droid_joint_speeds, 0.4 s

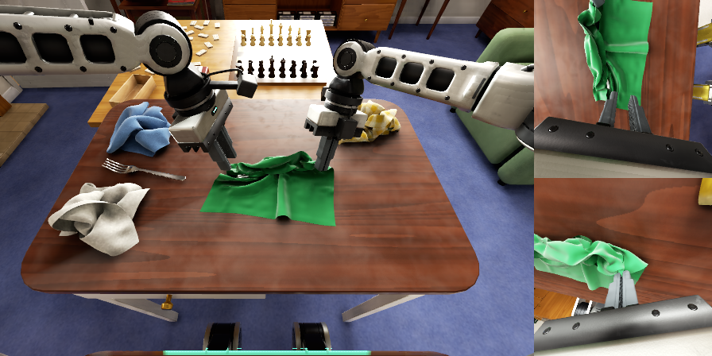R joints 77 27 -91 71 105 -90 24, 448 -121 844, -41 17 -90, 25 -92 -29, 2. L joints 95 37 -104 106 101 -67 -39, 407 75 911, -7 -26 -96, -97 25 0, 20. Torso joints 397. Base. Head 0 54. Camera 113 0 1260, 58 0 -81, 0 -100 0

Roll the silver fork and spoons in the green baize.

[0.00, 0.07, -0.07, 0.17, -0.10, 0.20, 0.05, 0.97, 0.00, 0.00, 0.00, 0.00, 0.00, 0.00, 0.00, 0.82, 0.001, 0.000, 0.000, 0.000, 0.00, 0.00]
